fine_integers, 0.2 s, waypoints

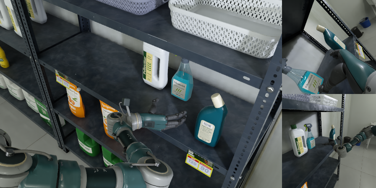R 662 -172 86, 100 3 -7, 3 -100 -1, 96, tips 15 -15 121, 21 110 121, 4 112 122, -12 113 119, -28 106 101. Camera 14 -546 806, 58 47 -66, 63 -78 0
66182,-17215,8597,-22824,-208,-21185,9600,1520,-1455,12093,2098,11016,12131,386,11217,12155,-1236,11265,11873,-2755,10625,10089

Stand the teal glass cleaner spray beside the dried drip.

70589,-15027,8541,-23020,-437,-20824,9600,1522,-1779,11968,2099,11144,12143,386,11240,12261,-1242,11308,11830,-2755,10825,9989
